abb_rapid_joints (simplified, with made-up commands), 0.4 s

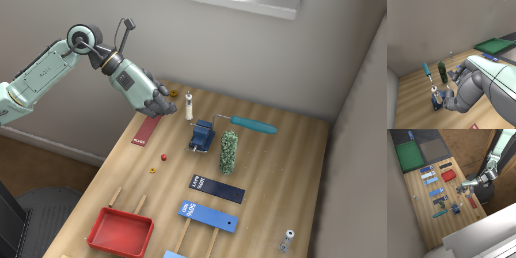R joints -18 -3 125 -37 -83 94, 585 35 185, 62 21 -76, 32 -95 0, 16, tips 22 32 129, 23 81 130, 8 52 89, -13 48 79. Torso joints 689. Base. Camera 611 -632 859, 3 64 -76, 100 -6 -1
MoveAbsJ [-17.8,-3.0,125.4,-37.0,-82.9,94.3], v10, fine, tool0;
g_MoveTo 16.2;
Set_thumb [22.3,31.5,128.7];
Set_index [22.9,81.3,130.3];
Set_middle [7.7,52.4,89.1];
Set_ring [-13.4,48.4,79.5];
Set_torso [688.6];
Set_base [0.0,0.0,0.0];

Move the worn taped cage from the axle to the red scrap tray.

MoveAbsJ [-22.5,0.4,115.7,-45.5,-78.3,111.5], v150, fine, tool0;
g_MoveTo 16.5;
Set_thumb [22.0,30.8,128.7];
Set_index [22.6,81.5,130.3];
Set_middle [7.9,52.3,89.2];
Set_ring [-13.4,48.7,79.1];
Set_base [-0.1,0.0,0.0];
